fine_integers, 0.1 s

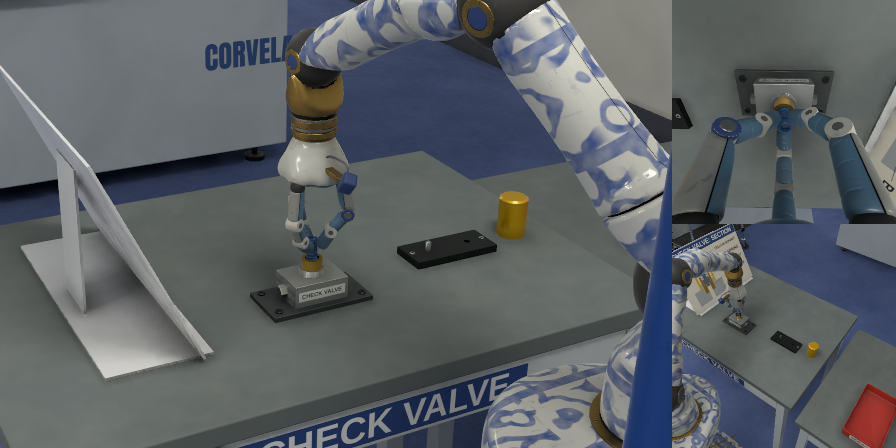R 559 162 92, 0 -1 -100, 50 87 -1, 11, tips 0 -13 146, 12 6 146, -12 7 146. Base. Camera -631 808 738, 79 -45 -42, -49 -87 3
55939,16225,9155,8036,30312,-114,1100,0,-1264,14587,1196,638,14621,-1228,734,14605,0,0,0

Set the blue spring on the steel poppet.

55953,16229,9078,8037,30314,-122,1206,0,-1366,14587,1294,690,14620,-1336,789,14613,23,0,0
